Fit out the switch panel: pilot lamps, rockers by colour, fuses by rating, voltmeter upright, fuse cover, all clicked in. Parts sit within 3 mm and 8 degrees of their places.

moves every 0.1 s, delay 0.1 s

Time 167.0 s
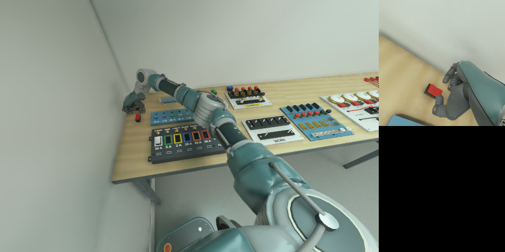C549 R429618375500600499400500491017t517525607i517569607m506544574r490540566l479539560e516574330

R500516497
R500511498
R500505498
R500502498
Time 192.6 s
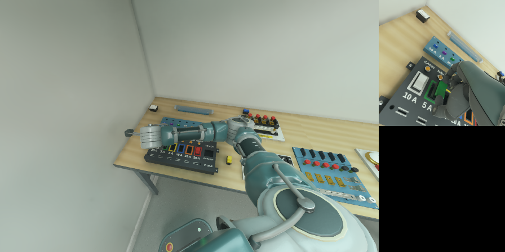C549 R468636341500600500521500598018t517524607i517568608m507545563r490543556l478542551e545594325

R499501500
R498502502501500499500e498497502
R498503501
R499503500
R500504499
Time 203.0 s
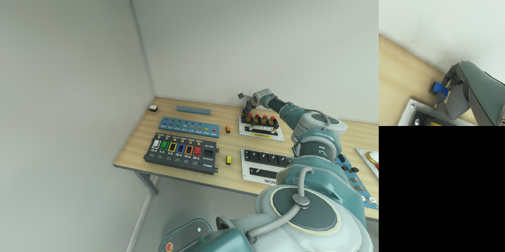C549 R597647412499600500529500596007t518530606i518561608m507543574r490540565l479539559e592575309

R499492498t501511495i502488494m500500497r500500497
R499485498m500500497r500500497l501501497
R497475496500499499500m500500497
R493470493500498499500m500500497r500500497l500500498
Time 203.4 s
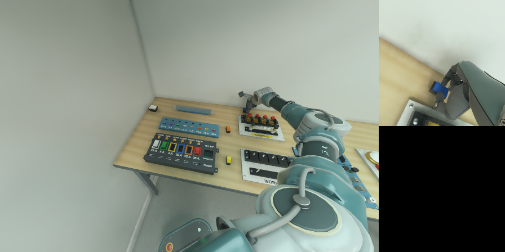C549 R597642411500600500528500596006t518531607i518561608m507544569r490540561l479540555e594572307

R484470488500494500500m500500497l500500498
R476475482500490501500m500500497r500501497l500500498
R466485475500485500500
R459494471500482500500m500500497r500501498l500501498
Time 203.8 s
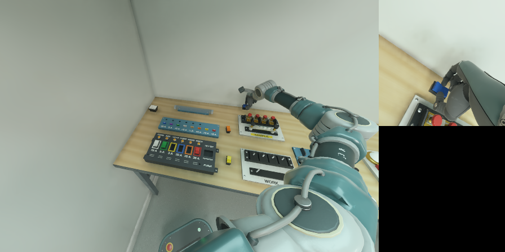C549 R588632405500600500515500599006t518531607i518561608m507544566r490541558l479540553e601566301

R456499469499481500500
R456500468499481501500
R455500468500481501500m500501499r499501499l500501499
R455500468500481501500
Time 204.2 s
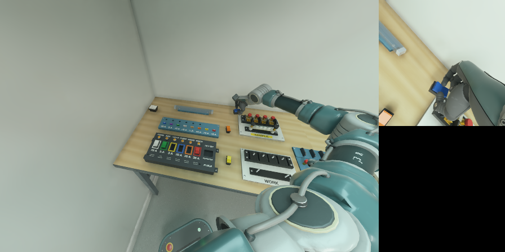C549 R572631395501600500491500600006t518531607i518561608m507544564r490541557l478541551e605563297

R455500468500481500500
R456499468499481500500
R456499469499481501500
R456499469500481501500
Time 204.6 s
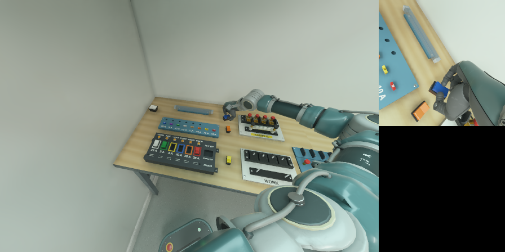C549 R553631382501600500464500593006t518531607i518561608m507544563r490542556l478542551e607561294

R456499469500481500500
R455499468500481500500
R455499469500481500500e495503508
R455499469500481501500
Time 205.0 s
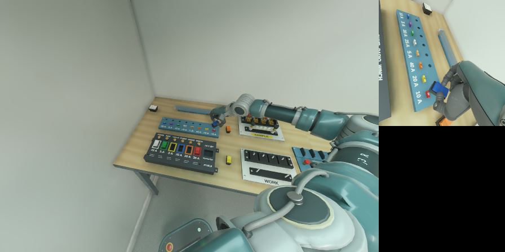C549 R535632370501600500440500580006t518531607i518561608m507544563r490542556l478542551e606562295

R456498469500481501500
R456500468500481500500
R456499469500481500500
R456499469500481500500
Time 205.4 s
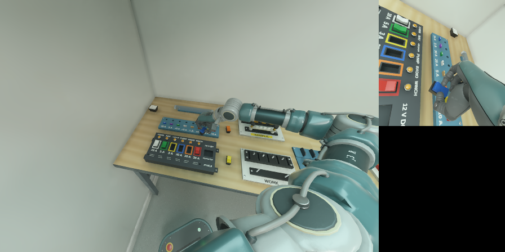C549 R516632357501600501420500560006t518531607i518561608m507545563r490542556l478542551e603565299

R456499469500481500500
R457500469500481500500
R458501471500482500500
R463504474500484500500e480512517
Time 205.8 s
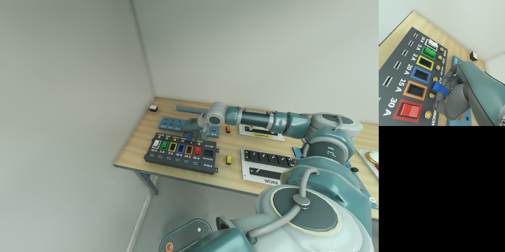C549 R496632343501600501406501533006t518531607i518561608m507545563r490542556l478542551e594573308

R473509480500489501500
R484512488500493501500
R494509494
hold
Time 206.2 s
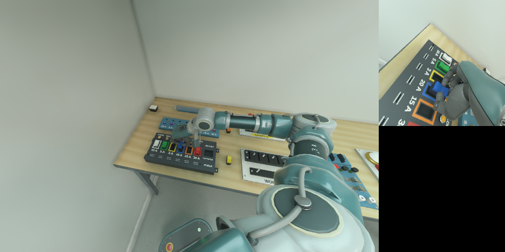C549 R488636338500600501402500521006t518531607i518561608m507545563r490542556l478542551e590576311

R500500499
hold
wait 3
R500500500
hold
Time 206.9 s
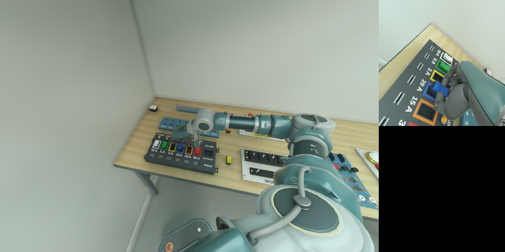C549 R488636338500600501402500522006t518531607i518561608m507545563r490542556l478542551e589577311

hold
hold
R499501499499497499500
R499503500498495498500
R499505500
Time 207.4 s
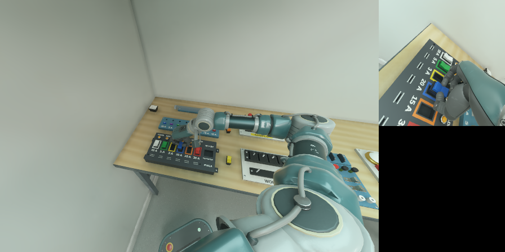C549 R488637338501600500402501520006t518531607i518561608m507545563r490542556l478542551e589577312

R499505499
R500505498t499511494r500501499
R500505498
hold
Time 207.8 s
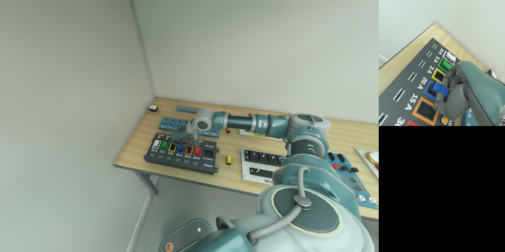C549 R488639339502600499402502517006t518531607i518561608m507545563r490542556l478542551e588578312

R499501499
R499501499
hold
hold
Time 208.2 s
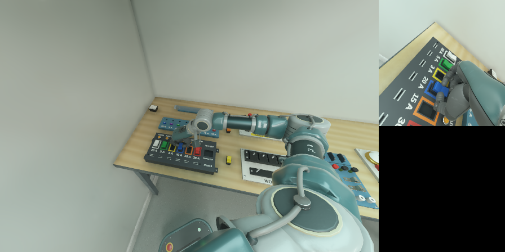C549 R488640339502600499402502517006t518531607i518561608m507545563r490543556l478542551e588578312

R499505499
R499509499
hold
R499506498
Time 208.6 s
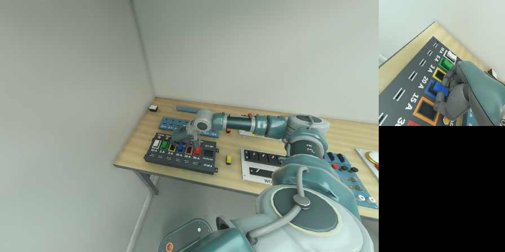C549 R488641339502600499402502517006t518531606i518561608m507545563r490543556l478542551e587579312

hold
hold
Rt500505498i502493497
Rt501500500i500499500
Rt500499500i500501500
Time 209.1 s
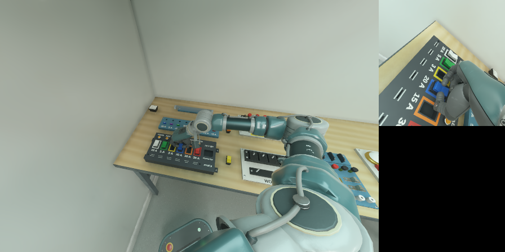C549 R488642339502600499402502517006t518531606i518561608m507545563r490543556l478542551e587579312

Rt499498500i499502500
Rt499497500i499503500
Rt499496500i499504500
Rt499495500i499508500m500499504r500499504l500499503
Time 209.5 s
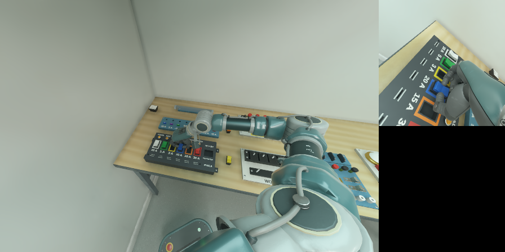C549 R488642339502600499402502517010t518529606i518562608m507545563r490543556l478542551e587579312

Rm500500506
Ri500502500m500500507r500498507l501498506
Rt500501500m500500506r500499504l500499503
R500496499m500499505
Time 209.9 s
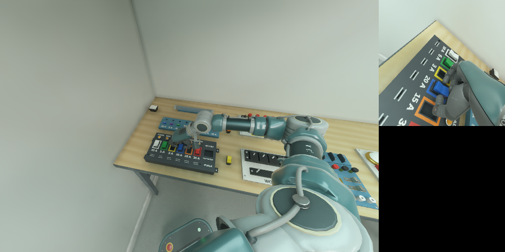C549 R488642339502600499402502517017t517525606i517569608m507544569r490541560l478540554e587579312

R500491499r500500502l500500502
R500490499r500500502
Rm500500501r500500502
Rr500500502l501500502
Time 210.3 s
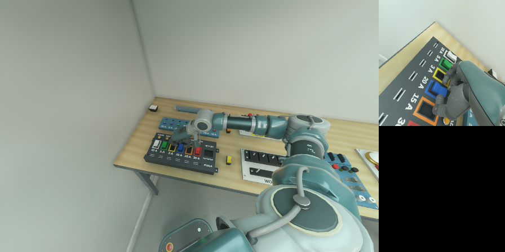C549 R488640339502600499402502517014t517526606i517568608m507543573r490541564l478540557e588578312

hold
hold
Rt501505500i501495500
hold
Ri500495500l500499500
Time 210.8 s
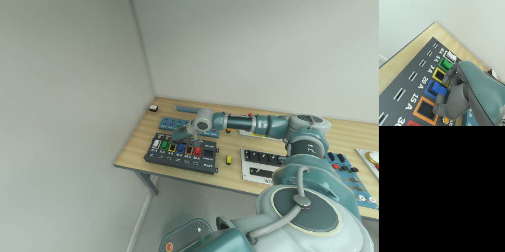C549 R488640339502600499402502517011t517528606i518565608m507543574r490541566l479540559e588578312

Rt500502500i500495500
Ri500495500
Rt500501500i501495500
Rt500503500i501495500
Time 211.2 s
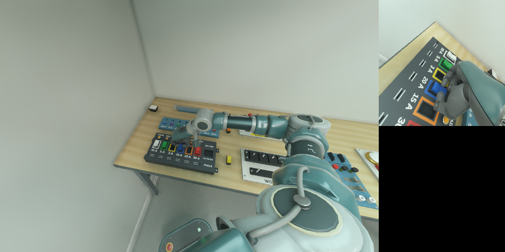C549 R488640339502600499402502517004t518532606i518558608m507543574r490541566l478539559e588578312

Rt500504500i501495500
Rt500504500i501495500
Rt500503500i500495499
Rt500503500
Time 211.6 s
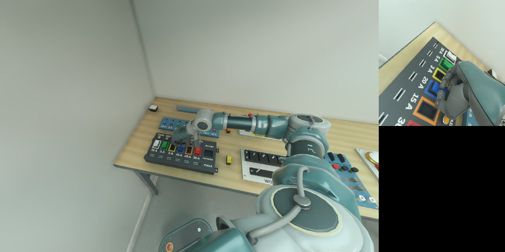C549 R488640339502600499402502517000t518536606i519552608m507543574r490541566l478539559e588578312

Rt500503500
R499501498500501500500t500503500
R499504497501503501500t500504500
R499508497501503501500t500505500
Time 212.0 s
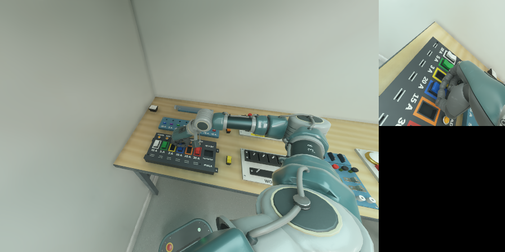C549 R488640338502600499402502518000t518538607i519551608m507543574r490541566l478539559e588578312

R501513498t500501499i500498499
R501518499t500504497i501495497m500500498r500500498l501501499
R502522498t501507496i502491496m500500497r500500497l501500497
R502521497t501510495i502491496m500500497
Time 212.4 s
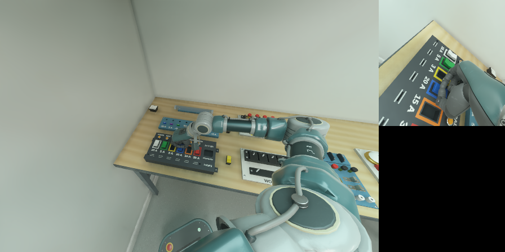C549 R488643339500600500402500521000t518539604i520550605m507543573r490541565l479539559e588580312

Rm500500497r500500497l501500497
Rm500500497r500500497
Rm500500497l501501498
Rt501510497m500500497r500500497l500500498
R503514497t501509497i501493498r500500499
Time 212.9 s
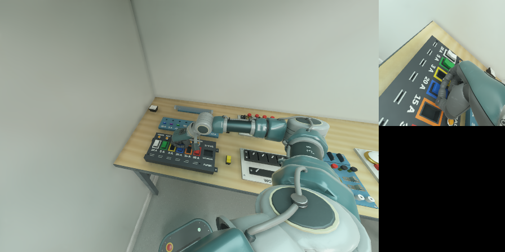C548 R487643340498600501402498521000t518539604i520550604m507543569r490540561l479539555e588580312

R503505497t500502500i500501501m499500502r500500502l500500502
R503492497t499494503i498509503m499501504r500500504l500500504
R502477497500500498500t499491503i498512503m500500506
R500466498t500492502i498511502m500500502r500500502
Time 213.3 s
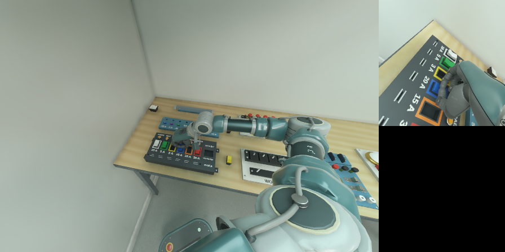C549 R489642338501600499402501521000t518539605i520553606m506543569r490540562l479539556e589579311

R499468497i499505500m500500502r500500502l500500502
R499478498m500500502r500500502
Rr500500502
Rl500500501
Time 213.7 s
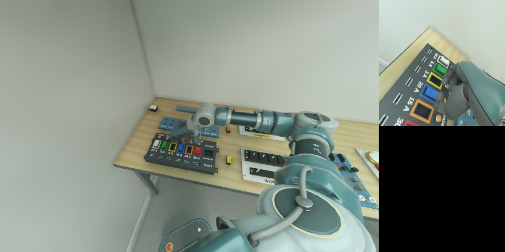C549 R489630338501600500402501521007t518531607i518563607m506543573r490540565l479539559e590575312

hold
hold
R499498499e500495501
R500493499e501490501
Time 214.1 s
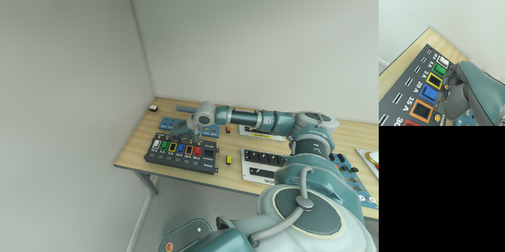C549 R489629338501600499402501521007t518531607i518563607m506543574r490540566l478539560e590575312

R500486499e501486500
R500480498e501482499
R499475498e501478499
R499475499e501477499
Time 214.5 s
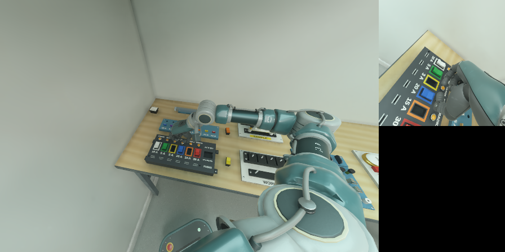C549 R489627338501600500402501521007t518531607i518563607m506543574r490540566l478539560e590573312

R499477499e500477500
R499479499e501478500
R499480499e501480499
R500479498e501479499
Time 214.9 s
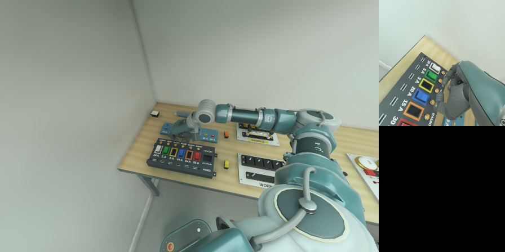C549 R489627338501600500402501521007t518531607i518563607m506543574r490540566l478539560e590574312

R500480498e501479499
R499478499e501479499
R499478499e500478499
R499476499e501476499
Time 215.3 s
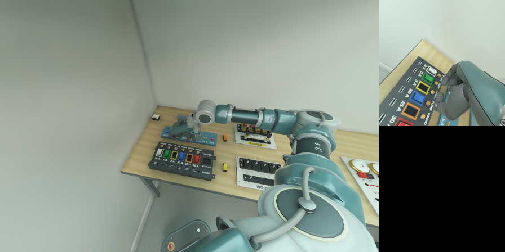C549 R489627338501600500402501521007t518531607i518563607m506543574r490540566l478539560e590575312

R499476498e501476499
R499479498e501477499
R500485498e501480499
R500492499e501488499
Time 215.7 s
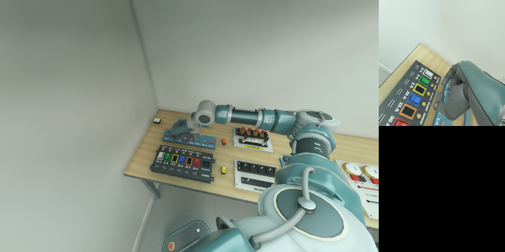C549 R489628338501600500402501521007t518531607i518563607m506543574r490540566l478539560e590575312

hold
hold
hold
hold
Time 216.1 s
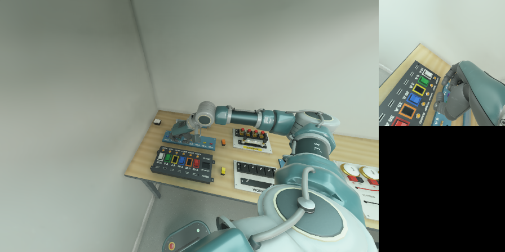C549 R489629338501600500402501521007t518531607i518563607m506543574r490540566l478539560e590574312

R503502497500503500500t499496500i499503501
R508506496500507500500t499491500i499509500
R515511495500511500500t498488500i498512500
R519513493500515500500
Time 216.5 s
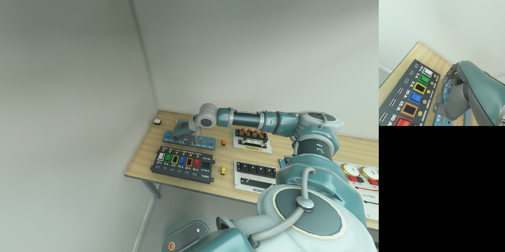C549 R492632337501600499404501530019t517523607i517571608m506543574r490540566l478539560e593573309

R522516492500518500500
R523517492500519500500t500498500
R524517492500519500500
R524517492500519500500
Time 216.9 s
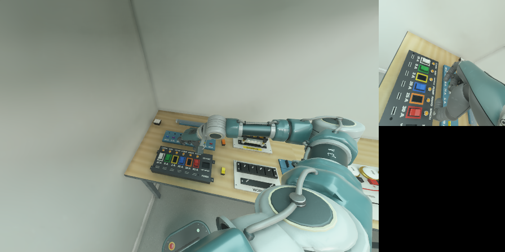C549 R501638335501600499414501551026t516518607i516575608m506543574r490540566l478539560e598572304

R524518493500519500500
R524518493500519500500
R524518492500520500500
R524518492500520500500
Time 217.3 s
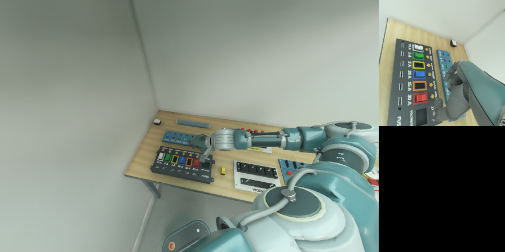C549 R513647333500600500434501575026t516518607i516575608m506543574r490540566l478539560e604570296

R524518493500520500500
R524518493499519500500
R524518493499519500500
R525518493500520499500
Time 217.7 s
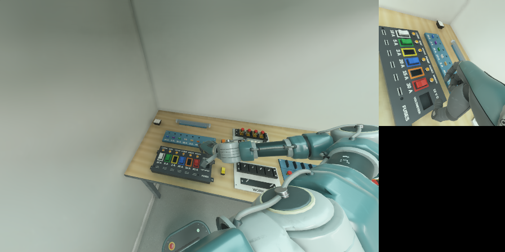C549 R523655330500600499458501591026t516518607i516575608m506543574r490540566l478539560e606569293

R525517493500520499500
R524517493500520500500
R524518493500520500500
R524518492500519499500
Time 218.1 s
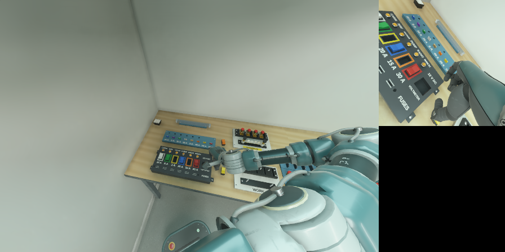C549 R534662328500600499486500599026t516518607i516575608m506543574r490540566l478539560e607570292

R525518493500519499500
R524518493500519500500
R522519493500519500500
R520519494500517499500
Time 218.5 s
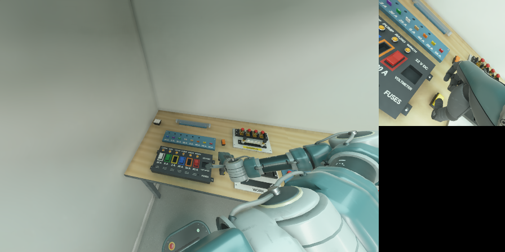C549 R544670325499600500513500599026t516518607i516575608m506543574r490540566l478539560e607573291

R515519495499512499500e497507502
R509517497499507500500
R503510499500503500500
hold
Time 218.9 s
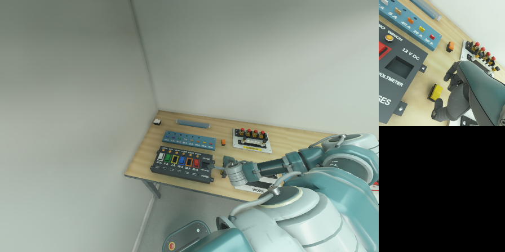C549 R549677324499600499525501597026t516518607i516575608m506543574r490540566l478539560e606576291

hold
hold
R500503499501501499500
R501506499
R501508498501501499500
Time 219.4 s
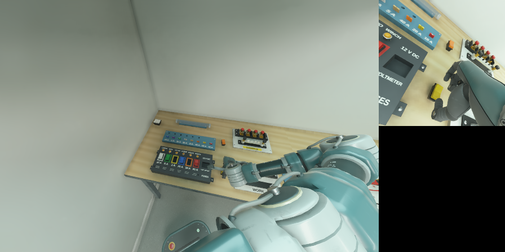C549 R549678324501600500526500596026t516518607i516575608m506543574r490540566l478539560e605578291

R501509499501500499500
R500510499501500499500
R499510499
R499506498
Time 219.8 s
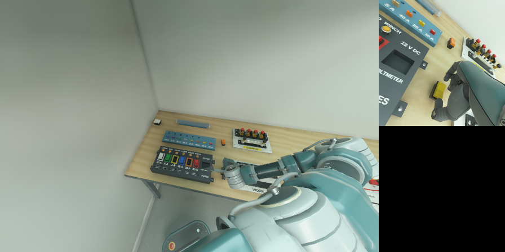C549 R550682324502600501527498596026t516518607i516575608m506543574r490540566l478539560e604580291

R500502499
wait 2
Rt500503500i500497500
Rt501505500i501495500
Ri501495500
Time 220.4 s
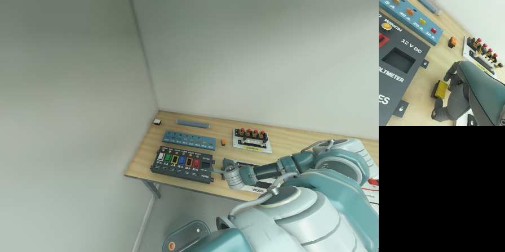C549 R550683324502600501527498596024t516519607i516574608m506543574r490540566l478539560e604582291

Ri501495500
Ri500495500
Rt500498500i500499500
Rt499501499i500497499m500500499r500500499l501500499
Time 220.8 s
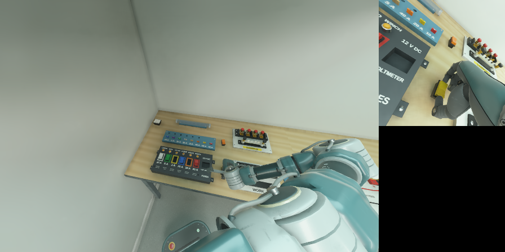C549 R550683324502600501527498596019t517522607i517569608m506543574r490540566l478539560e604582291

Rt500506498i501494497m500500497r500500497l501500497
R500498499t500510497i501491496
R499492499m500500497r500500497
R499484499t501511497i502489496m500500497r500500497l500500498
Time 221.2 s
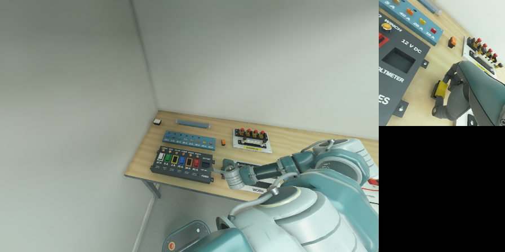C549 R550683324502600501527498596018t517523606i517568607m506543572r490540563l479539557e604581291

R496475500i502488496m500500497l501500498
R490469501m500500497r500500497l501501498
R478470504m500500497r500500497l500501498
R466476507500499500500
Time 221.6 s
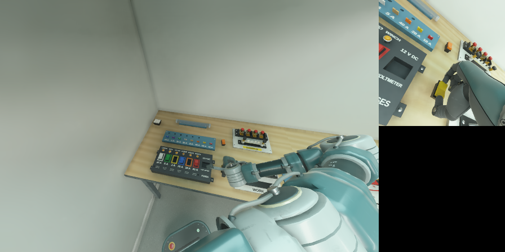C549 R548674324502600501527498596017t517523607i517568608m506544568r490540561l479539555e606576291

R454487510500498500500m500500497r500501497l500500498
R447495512e472537519
R443499513501499499500m500501497l500501498e465540522
R442499513501498499500
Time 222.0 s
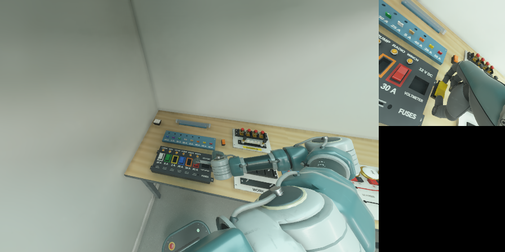C549 R528667329502600501525499597017t517523607i517568608m507544564r491541557l479540552e594590299

R443499512501498500500r499501499
R443499511501498500500
R443499511e453526517
R443499512501498500500t500511496r500502499e451521517
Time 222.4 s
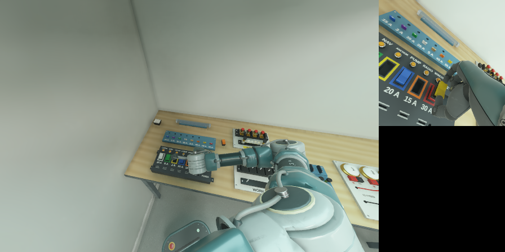C549 R507667334502600501523498597018t517523607i517568608m507545563r490542556l478541551e581602304

R446501512e453517513
R451504510e456514509
R465508506500499500500
R480512503
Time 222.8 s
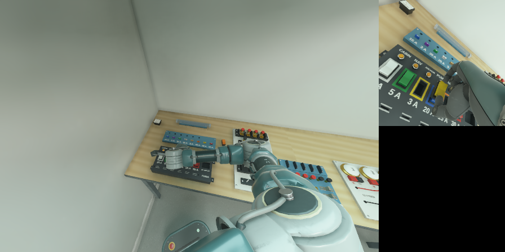C549 R485668339502600502521498598018t517524607i517568608m507545563r490543555l478541551e560610310

R492509501
R498503499501500501500
hold
hold
